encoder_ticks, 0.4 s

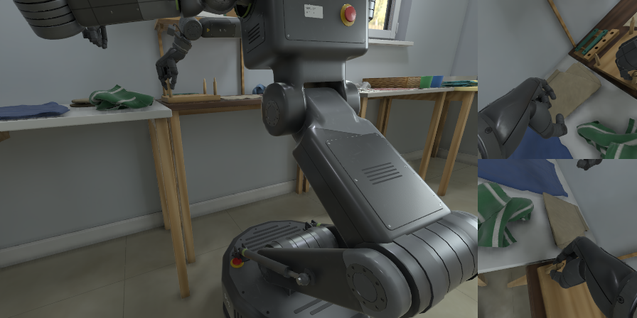R joints 100 -19 -93 72 -116 60 -131, 431 299 846, 0 1 -100, 64 77 0, 2, tips 14 33 124, 16 56 125, 7 45 63, -10 43 56, -22 42 51. L joints 27 78 15 100 84 -87 -2, 448 501 972, 0 0 -100, -98 17 0, 20, tips 16 -22 107, 17 -72 107, 6 -44 74, -10 -40 66, -21 -39 60. Torso joints 184. Base. Camera -510 427 848, 87 -38 -32, -41 -91 -3
3182,1832,989,2867,732,2728,555,2,14,33,124,16,56,125,7,45,63,-10,43,56,-22,42,51,2356,2939,2215,3181,3006,1061,2025,20,16,-22,107,17,-72,107,6,-44,74,-10,-40,66,-21,-39,60,184,0,0,2048

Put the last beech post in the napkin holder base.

3186,1834,992,2870,735,2732,554,0,16,46,120,19,42,121,7,45,63,-10,43,55,-22,42,51,2355,2939,2217,3182,3005,1060,2026,20,17,-23,107,16,-72,107,6,-44,73,-10,-40,66,-21,-39,60,184,0,0,2048
